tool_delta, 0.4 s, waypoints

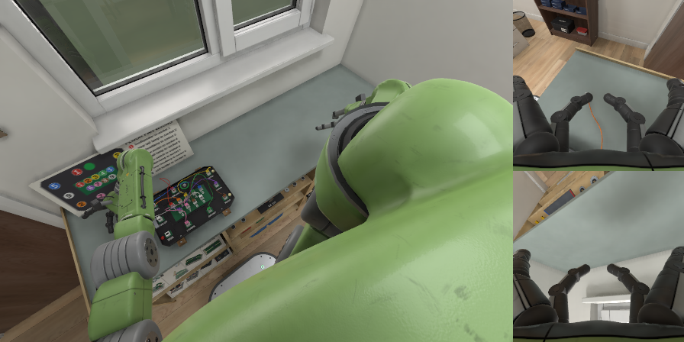R 323 580 537, -7 87 49, -99 0 -14, 126, tips 18 -98 131, 18 104 128, -18 21 146, -18 -22 147. L -468 673 147, -42 56 -71, -85 3 52, 126, tips 18 99 131, 18 -104 128, -18 -16 147, -18 16 147. Base. Camera 789, 0 87 49, 100 0 0

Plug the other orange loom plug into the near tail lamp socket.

R500500500500500499500t500500500i500500500m500500501r500500500 L454474533509509491500t500500500i500500499m500500500 B500500500
